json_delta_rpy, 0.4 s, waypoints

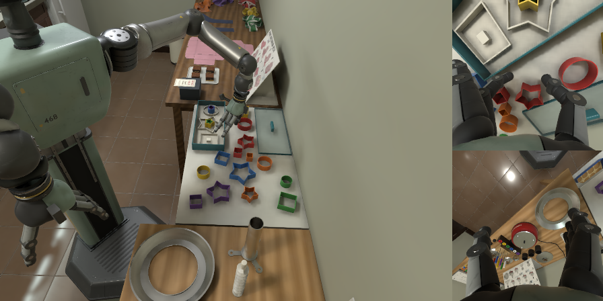R 440 -205 355, 0 0 -100, 0 100 0, 126, tips 0 -75 145, 23 74 147, 0 74 147, -23 74 147. L 300 588 76, -11 -9 -99, -1 100 -9, 48, tips 0 33 145, 23 -100 132, 0 -32 147, -23 -103 129. Base. Camera 860 -241 896, -41 58 -70, 79 61 5

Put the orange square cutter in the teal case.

{"right": {"position": {"x": -0.1, "y": -0.2, "z": 0.1}, "rotation": {"roll": 0.1, "pitch": -0.1, "yaw": 0.0}}, "left": {"position": {"x": 140.5, "y": -57.2, "z": 0.5}, "rotation": {"roll": 0.6, "pitch": 4.4, "yaw": 25.7}, "grip": 0.39, "index": {"index_x": 0.0, "index_y": -3.9, "index_z": -3.8}, "middle": {"middle_x": 0.0, "middle_y": -0.4, "middle_z": 0.0}, "ring": {"ring_x": 0.0, "ring_y": -0.1, "ring_z": -0.1}}}
